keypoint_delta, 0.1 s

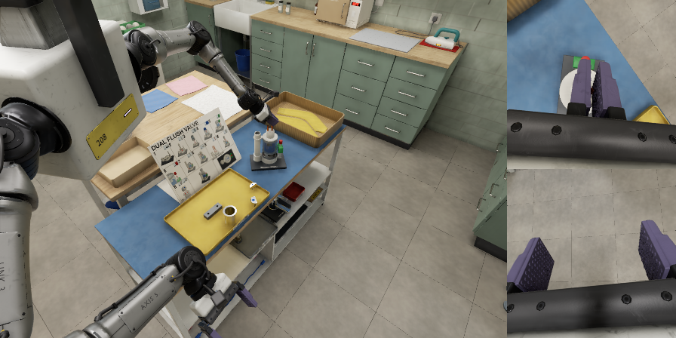R -39 688 216, 67 57 -48, -58 0 -81, 94. L 97 751 1110, 70 71 6, 9 0 -100, 7. Base. Camera 1012, 0 69 72, 100 0 0

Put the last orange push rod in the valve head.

R500500500500500500500500499 L500514499499500506501500494 B500500500
